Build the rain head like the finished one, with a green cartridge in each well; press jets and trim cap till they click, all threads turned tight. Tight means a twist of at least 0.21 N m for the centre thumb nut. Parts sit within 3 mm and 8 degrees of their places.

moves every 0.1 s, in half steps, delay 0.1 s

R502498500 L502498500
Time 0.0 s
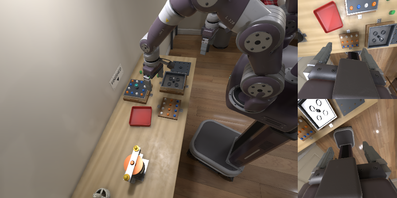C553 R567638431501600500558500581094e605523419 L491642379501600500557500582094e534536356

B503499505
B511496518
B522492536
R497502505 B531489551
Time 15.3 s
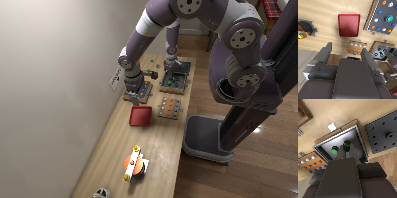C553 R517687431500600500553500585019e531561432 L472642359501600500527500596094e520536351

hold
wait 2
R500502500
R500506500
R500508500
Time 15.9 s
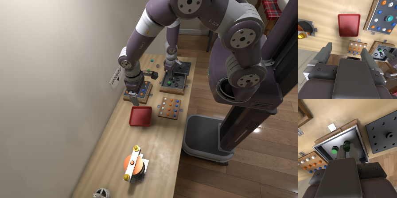C553 R516687431500600500553500585019e531561432 L472642359501600500527500596094e520536351

R502508500
R502512500
R502516502
R502510502
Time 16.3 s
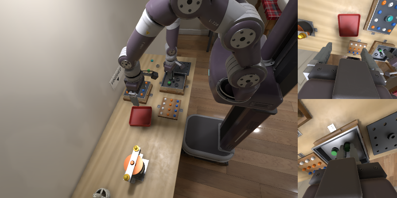C553 R516690431500600500553500585019e530564432 L472642359501600500527500596094e520536351

hold
hold
R502508500
R502514500
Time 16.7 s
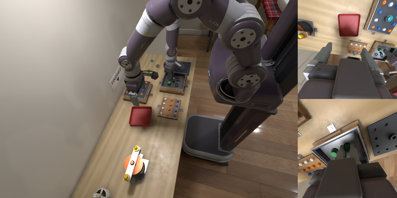C553 R516690431500600500553500585019e530564432 L472642359501600500527500596094e520536351

R502514502
R502514502
hold
hold
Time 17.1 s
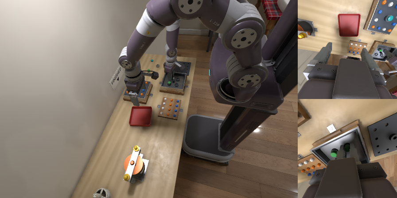C553 R516691431500600500553500585019e529565432 L472642359501600500527500596094e520536351

R502508502
R502500502500500500511
hold
hold
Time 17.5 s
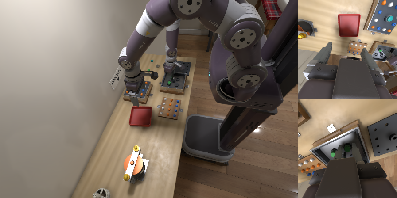C553 R516691431500600500553500585030e529565432 L471642359501600500527500596094e520536351

R504496499
R504494499
R502484500
R500472500
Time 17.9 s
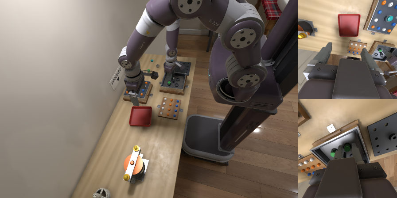C553 R516690431500600500553500585030e530563432 L472642359501600500527500596094e520536351

R498470502
R493476509500500500514
R472486525
R450496541
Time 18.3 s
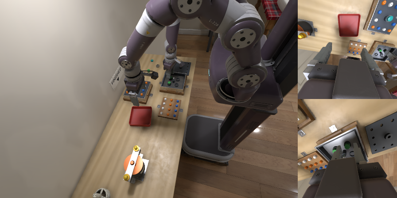C553 R513685433500600500553500585044e531560434 L472642359501600500527500596094e520536351

R433504556
R422508564
R418508567
R418508567
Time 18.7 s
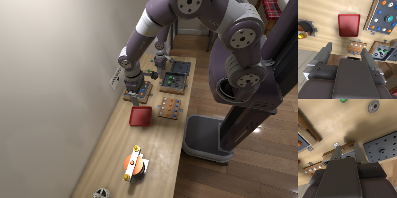C553 R497686446500600500553500585044e527566443 L472642359501600500527500596094e520536351

R418510567
R421512562
R434516554
R449518543
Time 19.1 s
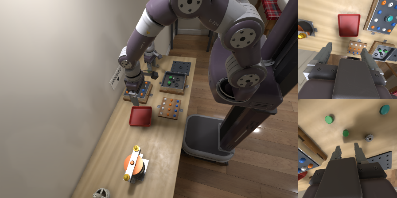C553 R480689459501600499553500585044e523577451 L472642359501600500527500596094e520536351

R470520525
R488520510
R498512500
hold
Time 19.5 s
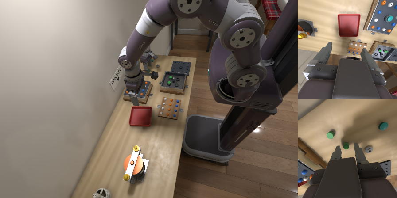C553 R476693463500600500553500585044e521584453 L472642359501600500527500596094e520535351

hold
hold
hold
R503508495
R505516491
